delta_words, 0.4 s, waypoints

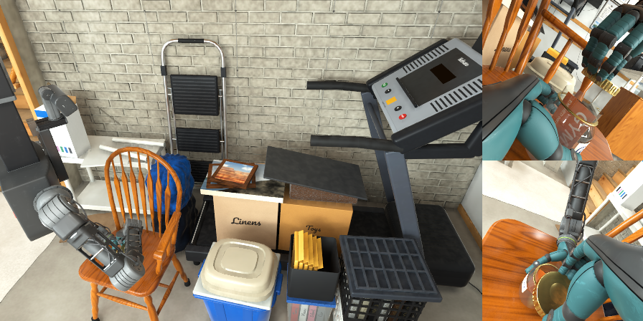R -623 1326 1150, 1 100 0, -79 1 62, 59, tips 16 4 125, 20 78 125, 4 78 125, -13 72 122. L -661 1425 1169, 40 30 -86, -92 16 -37, 72, tips 15 -6 124, 21 -93 125, 4 -91 125, -13 -90 121. Base. Camera 1931, -1 57 82, 100 2 0

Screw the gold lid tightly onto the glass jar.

R left 29 away 22 ccw 45 close 15t503546491i500469491m501488497r500500500 L away 1 tipaway 0 close 15t502451487i499526499m500516498r501508500 B500500500
